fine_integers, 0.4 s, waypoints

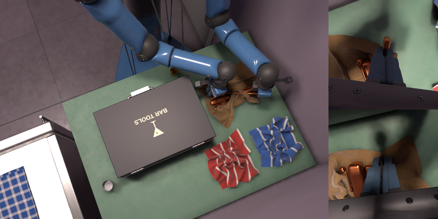R 397 120 17, 4 -17 -98, -100 -1 -4, 7. L 493 320 63, 13 17 -98, 88 -47 4, 5. Base. Camera 674 -210 1339, -21 8 -97, 37 93 0
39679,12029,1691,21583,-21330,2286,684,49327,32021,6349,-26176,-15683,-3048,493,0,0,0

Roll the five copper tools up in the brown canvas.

40125,12040,1685,21594,-21331,2290,679,49332,32027,6370,-26174,-15716,-3030,24,23,1,-4
